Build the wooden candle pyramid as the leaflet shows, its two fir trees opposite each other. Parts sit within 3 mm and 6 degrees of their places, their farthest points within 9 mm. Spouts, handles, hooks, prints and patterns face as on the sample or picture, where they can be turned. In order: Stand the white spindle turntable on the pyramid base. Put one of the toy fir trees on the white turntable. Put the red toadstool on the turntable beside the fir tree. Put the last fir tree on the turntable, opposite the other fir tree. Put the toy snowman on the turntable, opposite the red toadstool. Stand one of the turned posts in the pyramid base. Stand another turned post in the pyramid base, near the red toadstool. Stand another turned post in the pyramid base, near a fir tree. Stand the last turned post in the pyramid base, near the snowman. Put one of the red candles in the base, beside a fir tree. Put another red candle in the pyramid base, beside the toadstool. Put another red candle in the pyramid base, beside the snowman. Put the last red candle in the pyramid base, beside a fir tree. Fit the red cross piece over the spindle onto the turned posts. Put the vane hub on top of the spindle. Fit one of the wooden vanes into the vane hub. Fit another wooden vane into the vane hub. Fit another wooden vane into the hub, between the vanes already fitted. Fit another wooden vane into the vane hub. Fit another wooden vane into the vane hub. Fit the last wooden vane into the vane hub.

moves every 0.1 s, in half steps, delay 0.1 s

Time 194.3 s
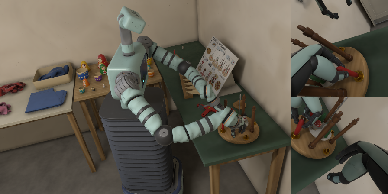C535 R578738487500600500582500558035t512515604i518563606m504563605e489701461 L570751524503600499418503557004t513473604i513452606m505462553e529706611

Lt501502500i500498500
Lt500503500i500498500
L497498503t500505500i500494499m500500502
Lt500503500m500503503
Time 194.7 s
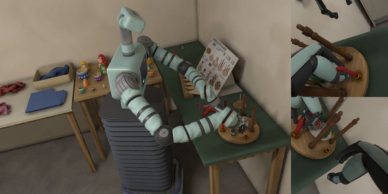C535 R578738487500600500582500558035t512515604i518563606m504563605e489701461 L570751524503600499418503557008t513476605i513449606m505462552e529706611

Lt499500500m500501504
Lt500498500m500501506
L498494501m500500505
L498488501m500500504
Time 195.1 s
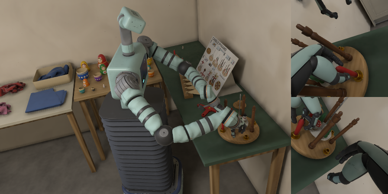C535 R578738487500600500582500558035t512515604i518563606m504563605e489701461 L570751524503600499418503557011t513478605i513444605m505464557e529706611

L497480503t500497500i500501500m500500504
L498470504t500495500i500504500
L500466503t500495500
L500470503t500495500i500504500
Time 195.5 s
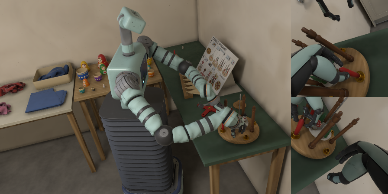C535 R578738487500600500582500558035t512515604i518563606m504563605e489701461 L570747524503600499418503557007t513474605i513446605m505464562e530704611

L497478503t500495500i500504500
L497486503t500495500i500504500
Lt499495500i500504500
L498502501t499495500i500504500
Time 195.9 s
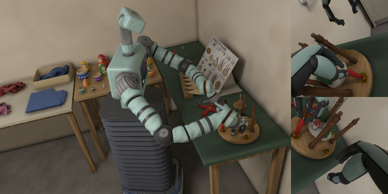C535 R578738487500600500582500558035t512515604i518563606m504563605e489701461 L570743525503600499418503557000t513468605i513451605m505464563e531704611

L498510501t500495500i501504500
L497516503i500505500
L498518504t500499500
L498520504t501494498i501505498m500500499
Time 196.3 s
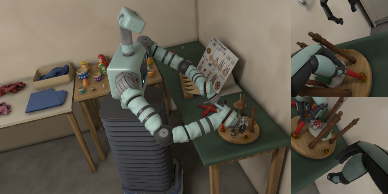C535 R578738487500600500582500558035t512515604i518563606m504563605e489701461 L570746524503600499418503557000t513464605i514454606m505464563e530705611

L498518504t501492497i502508497m500500498
L498512501t501491497i502509497m500500497
L498506501t501489496i502511496m500500497
Lt501488495i501513495m500500497
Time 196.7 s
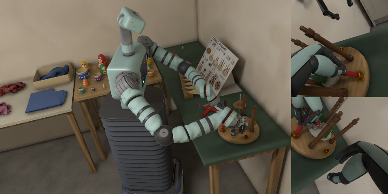C535 R578738487500600500582500558035t512515604i518563606m504563605e489701461 L570750524503600499418503557000t513463605i515455606m505464561e529706611

Lt501487495i501513495m500500497
Lt502486494i502514494
Lt502485494i503515493m500500497
Lt503484494i503516493
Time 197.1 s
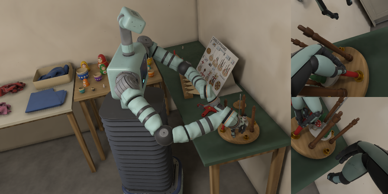C535 R578738487500600500582500558035t512515604i518563606m504563605e489701461 L570751525503600499418503557000t512463604i514456606m506464557e529706611

Lt502487495i502513495m500500497
L498498504t502496498i501504499
L498498507t501497498i501503499m500499499
Lt501498499i501503499m500499501
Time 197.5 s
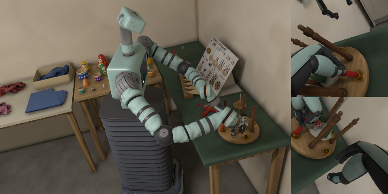C535 R578738487500600500582500558035t512515604i518563606m504563605e489701461 L570751525503600499418503557000t512463604i514455606m506464554e529706611

Lt501497499m500500502
Lm500500502
Lt501497498m500500502
L497496500t501499499i501501499
L496496498t501507500i500494500m500500503
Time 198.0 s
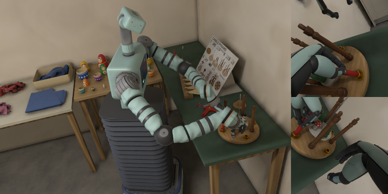C535 R578738487500600500582500558035t512515604i518563606m504563605e489701461 L570751525503600499418503557000t512464604i514455606m506463557e529706611

L496496498t501516500i499485500m500500505
Lt500518500i498483500
L498496501i499488500m500500504
L500496500t500507500i499495500
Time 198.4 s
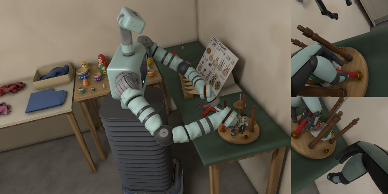C535 R578738487500600500582500558035t512515604i518563606m504563605e489701461 L570751524503600499418503557017t512481604i513440606m506463562e529706610

Lt500502500
hold
L501496502
Lt500499501i500501500
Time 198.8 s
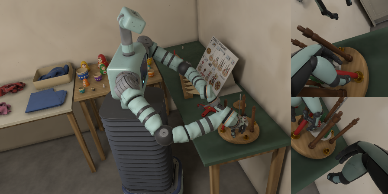C535 R578738487500600500582500558035t512515604i518563606m504563605e489701461 L570751524503600499418503557020t512483604i513438606m506463563e529706610

hold
hold
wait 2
L504494507t500499500i500501500
L509492514t500498500i500502500
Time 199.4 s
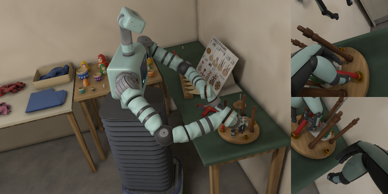C535 R578738487500600500582500558035t512515604i518563606m504563605e489701461 L570751524503600499418503557018t513482605i513439606m506463563e529706610

L510492515t500494499i500506499m500500499
L510494515t500498500i500502500
L506496511i500501500
hold
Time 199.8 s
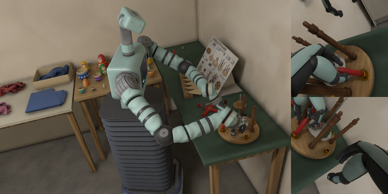C535 R578738487500600500582500558035t512515604i518563606m504563605e489701461 L573750527503600499418503557013t513479605i513443605m506463562e530706612

Lm500500501
Lt500496500i500503500
Lt500494500i500506500
Lt500494500
Lt500494500i500506500
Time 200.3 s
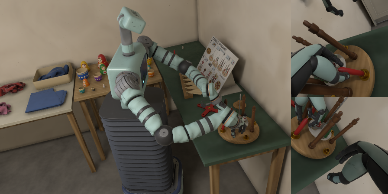C535 R578738487500600500582500558035t512515604i518563606m504563605e489701461 L573750527503600499418503557007t513475605i513447606m506463563e530706612

Lt500494500i500506500
Lt500499500i501506500
Lt501495498i501505498m500500499
Lt501491497i501508497m500500498
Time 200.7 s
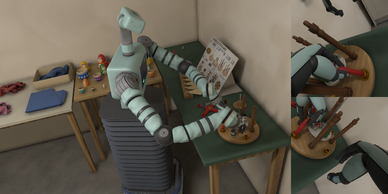C535 R578738487500600500582500558035t512515604i518563606m504563605e489701461 L573750527503600499418503557004t512473605i513450606m506463563e530706612

Lt502486495i502510495m500500497
Lt501487496
Lt501487496i502511496m500500497
hold
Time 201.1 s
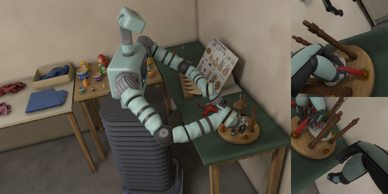C535 R578738487500600500582500558035t512515604i518563606m504563605e489701461 L573750527503600499418503557002t513472605i514450605m506463560e530706612

Lm500500497
hold
L497496503
L494494499m500500497
L490492498
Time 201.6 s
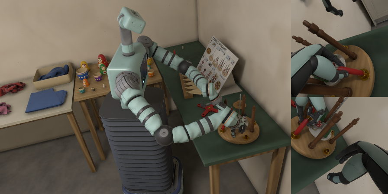C535 R578738487500600500582500558035t512515604i518563606m504563605e489701461 L573750527503600499418503557002t512471605i514450605m506463556e530706612

L487492497e503494495
L486492496m500499498
L486494496
L488494495
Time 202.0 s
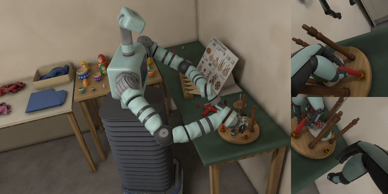C535 R578738487500600500582500558035t512515604i518563606m504563605e489701461 L570749525503600499418503557003t512471605i513450605m506462553e530705612

L490494498
L493496501
L496496501
hold
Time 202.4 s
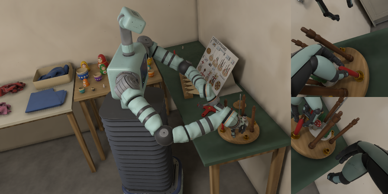C535 R578738487500600500582500558035t512515604i518563606m504563605e489701461 L569749524503600499418503557003t512471605i513450605m506462553e530705611

hold
L497498503t503486495i502514495
L497500503t503481493i503518493
L497502503i503519492
Lt502485495i502514495
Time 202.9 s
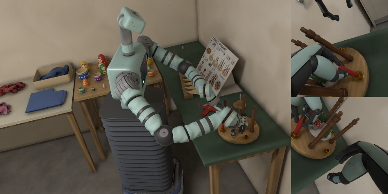C535 R578738487500600500582500558035t512515604i518563606m504563605e489701461 L569749524503600499418503557002t513471604i516451605m506462553e530706611

L500502503t501495499i499505498
L500500503t500501500i496499500
Lt501502500i498498500
Lt502502500i499498500
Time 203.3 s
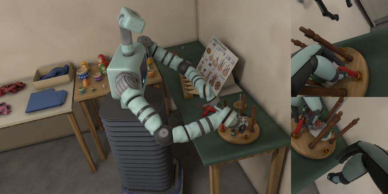C535 R578738487500600500582500558035t512515604i518563606m504563605e489701461 L569750524503600499418503557004t511472605i514449606m506462553e530706611

Lt502502500i499498500
Lt501504500i499496500
Lt500503500i499497500
Lm500502503
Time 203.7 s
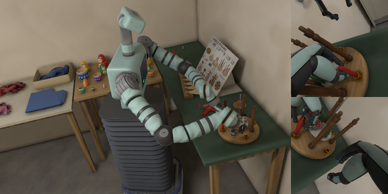C535 R578738487500600500582500558035t512515604i518563606m504563605e489701461 L569750524503600499418503557010t513476605i513445606m506462553e530706611

Lm500501503
Lm500501506
L497488503
L497480503t500496500i500504500m499500506
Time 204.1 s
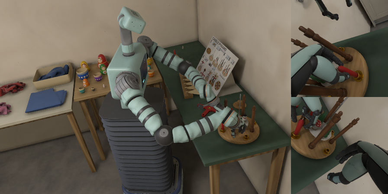C535 R578738487500600500582500558035t512515604i518563606m504563605e489701461 L569749524503600499418503557010t512477605i513445606m506464558e530706611

L501472502t500494500i500506500
L503468503i500506500
L500474503t500495500i501507500
L498482501t500495500i501507500
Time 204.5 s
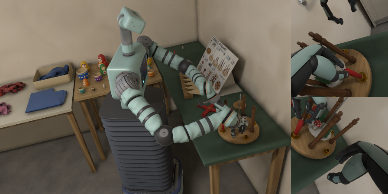C535 R578738487500600500582500558035t512515604i518563606m504563605e489701461 L570744525503600499418503557002t513471605i513450606m505464562e531704611

L498488501t500495500i501507499
Lt500495500
L497498503t500498499
L497502503t501494498i501507498m500500499
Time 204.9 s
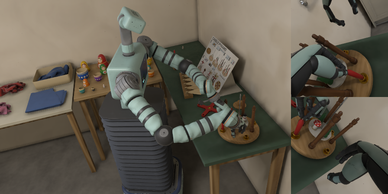C535 R578738487500600500582500558035t512515604i518563606m504563605e489701461 L570743524503600499418503557000t513467605i514456605m505464562e531703611

Lt501488495i502514495m501500497
Lt500495498i501506498
Lt500496499m500500497
Li497502499m500500497
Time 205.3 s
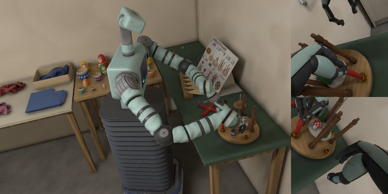C535 R578738487500600500582500558035t512515604i518563606m504563605e489701461 L570743524503600499418503557000t512467604i516459605m506463560e531704611

Lt500496499i499501500m500500499
Li500499500m500500501
Lt501494498i501502499m500500502
L500498503t501494498m500500501
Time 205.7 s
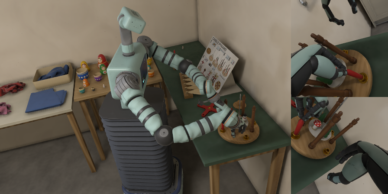C535 R578738487500600500582500558035t512515604i518563606m504563605e489701461 L570743524503600499418503557000t512466604i514457605m505464559e531704611

L500502503i501504499m500500499
L500506503
L500508503
L498508504t501493498i501510496
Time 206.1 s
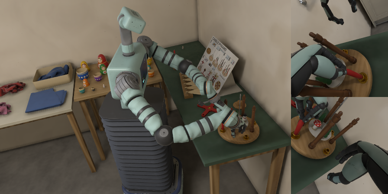C535 R578738487500600500582500558035t512515604i518563606m504563605e489701461 L570745524503600499418503557000t512465604i515457606m505463558e531704611

L498514504
L500518503
L500520503t502492498
L501520504
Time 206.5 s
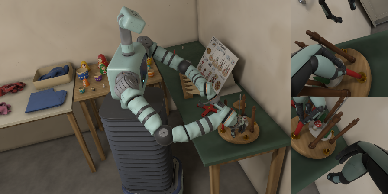C535 R578738487500600500582500558035t512515604i518563606m504563605e489701461 L570747524503600499418503557000t511465604i515457605m505464558e530705611

L501518504
L499518506
hold
L501518504
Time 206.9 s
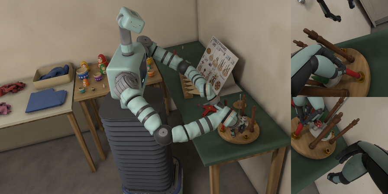C535 R578738487500600500582500558035t512515604i518563606m504563605e489701461 L570748524503600499418503557000t510463604i515456606m505464558e530705611

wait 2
L501506504
L501494504t502496499i500508497
L500480503t500498499i500503499
L498462504t500501500i500497500m500500501
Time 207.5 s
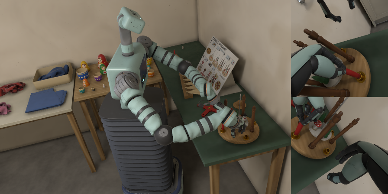C535 R578739487499600501582500558035t512515604i518563606m504563605e489701461 L570747524503600499418503557000t511464604i514457605m505464558e530705611

L499436508500498500500t501507500i500492500m500500503e517472504
L500414513500494500500t502513500i499486500
L509404526497484500500t502516500i499485500m500500503
L517404543496474501500
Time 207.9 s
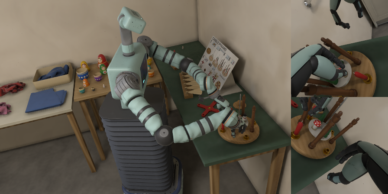C535 R578738487500600500582500558035t512515604i518563606m504563605e489701461 L571732526503600499416503554005t512473604i514447606m505464561e534699613

L521418563497464503500i499495500
L524432582497458503500
L521450597496456501500e512496549
L517466605496458501500
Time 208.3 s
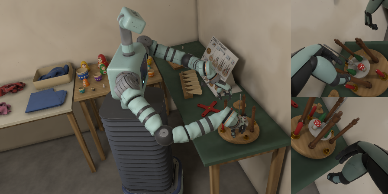C535 R578738487500600501582500558035t512515604i518563606m504563605e489701461 L576716541502600496404503529018t513482604i513440606m505464562e537697621

L513478609497462500500
L508486610497466500500
L505492613498468501500
L504496614498470501500
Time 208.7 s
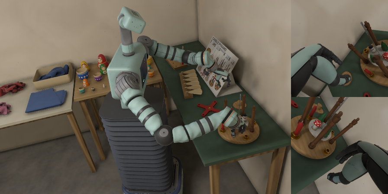C535 R578738487500600501582500558035t512515604i518563606m504563605e489701461 L578712564504600493400504501018t513482604i513440606m505464562e537700636

L501500614497472500500
L497504612497472500500
L494506612498474501500
L492508613498476501500
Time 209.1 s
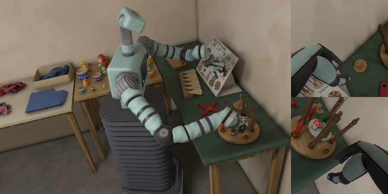C535 R578738487500600501582500558035t512515604i518563606m504563605e489701461 L579712588506599491402504480018t513482604i513440606m505464562e532703654

L490508613500476500500
L488508611500476500500
L488510611497476500500
L485512611497476500500e445504574
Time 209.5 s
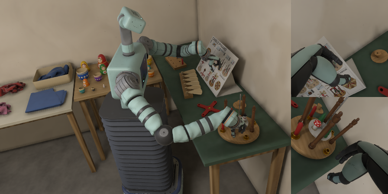C535 R578738487500600501582500558035t512515604i518563606m504563605e489701461 L577714612508599491407504464018t513482604i513440606m505464562e523703673

L483512611500478500500e441504570
L481510609500480500500e437498568
L480510608499480498500e432496562
L480510608499478498500e428494557
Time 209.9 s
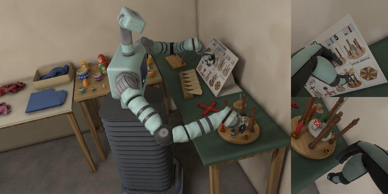C535 R578738487500600500582500558035t512515604i518563606m504563605e489702461 L574716633510599490413504451018t513482604i513440606m505464562e512703685

L477512607500478500500e428492552
L476512606500478500500e427490547
L476510606499478498500e427492540
L473510605499480498500e425494531
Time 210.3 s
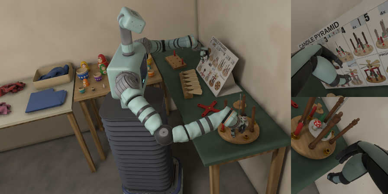C535 R578738488500600500582500558035t512515604i518563606m504563605e489701461 L570719657512599491422504437018t513482604i513440606m505464562e496701697

L472512604500480497500e427498524
L472510604500478497500e432502518
L469512604500478497500
L466512603499478498500
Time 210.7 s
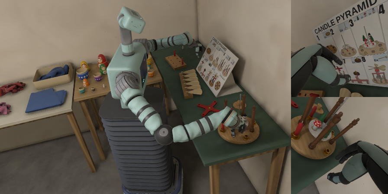C535 R578738488500600500582500558035t512515604i518563606m504563605e489701461 L564722680515598491433504426018t513482604i513440606m505464562e479700703

L466512603499478498500
L466512603502478499500
L464512600502478499500
L461512600500478497500
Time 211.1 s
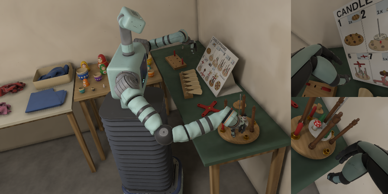C535 R578738488500600500582500558035t512515604i518563606m504563605e489701461 L556725706518598493447504415018t513482604i513440606m505464562e463702704

L461512600500476497500
L460514599500474497500
L458514600500474497500
L457516598500474497500
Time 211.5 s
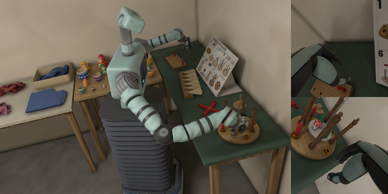C535 R578738488500600500582500558035t512515604i518563606m504563605e489701461 L548728728521598496463504407018t513482604i513440606m505464562e456703703

L454516598500474497500
L453518596500474497500
L453520594500472497500
L452524592500472497500
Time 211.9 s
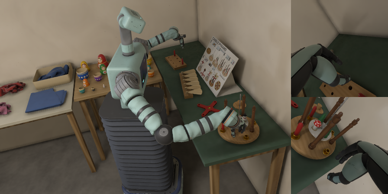C535 R578738488500600500582500558035t512515604i518563606m504563605e489701461 L538732750524597500482505402018t513482604i513440606m505464562e454704702

L452528592500474497500
L452532589500476497500
L456538581502482499500
L462542570502490499500
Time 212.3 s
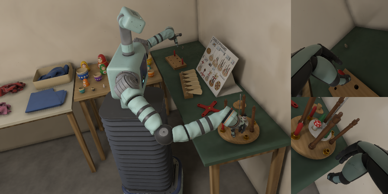C535 R578738488500600500582500558035t512515604i518563606m504563605e489701461 L528738771525597504500504400018t513482604i513440606m505464562e456703703

L473538551502494499500
L484528531
L492514512
hold
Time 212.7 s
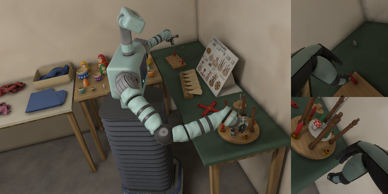C535 R578738488500600500582500558035t512515604i518563606m504563605e489701461 L523745781526596505504505400018t513482604i513440606m505464562e459703703

hold
hold
L499498498
hold
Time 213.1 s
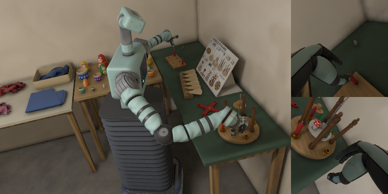C535 R578738488500600500582500558035t512515604i518563606m504563605e489701461 L523746781526596506504505400018t513482604i513440606m505464562e459703703

L499504498
L499514496
L499528496
L497540497
